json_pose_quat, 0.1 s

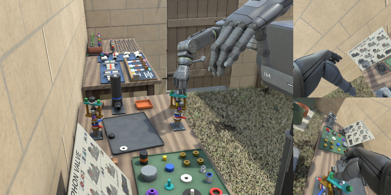R 342 -318 1054, -1 0 -100, 62 78 -1, 26, tips 14 18 106, 20 57 105, 6 57 105, -9 34 56, -18 33 50. L 543 339 1389, 0 0 -100, -100 0 0, 81, tips 13 10 103, 18 -89 104, 3 -90 105, -11 -90 102, -24 -88 86. Base. Camera 814 705 1522, -25 -88 -40, -96 29 -3
{"right": {"position": [0.342, -0.318, 1.054], "rotation": [0.005, -0.331, -0.944, 0.003], "gripper": 0.026, "thumb": [0.014, 0.018, 0.106], "index": [0.020, 0.057, 0.105], "middle": [0.006, 0.057, 0.105], "ring": [-0.009, 0.034, 0.056], "little": [-0.018, 0.033, 0.050]}, "left": {"position": [0.543, 0.339, 1.389], "rotation": [0.001, 0.707, -0.707, -0.002], "gripper": 0.081, "thumb": [0.013, 0.010, 0.103], "index": [0.018, -0.089, 0.104], "middle": [0.003, -0.090, 0.105], "ring": [-0.011, -0.090, 0.102], "little": [-0.024, -0.088, 0.086]}, "base": [0.000, 0.000, 0.000]}

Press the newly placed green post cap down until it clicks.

{"right": {"position": [0.332, -0.329, 1.057], "rotation": [0.003, -0.331, -0.944, 0.000], "gripper": 0.025, "thumb": [0.013, 0.020, 0.105], "ring": [-0.009, 0.034, 0.055]}, "left": {"position": [0.542, 0.339, 1.389], "rotation": [0.001, 0.707, -0.707, -0.001]}}
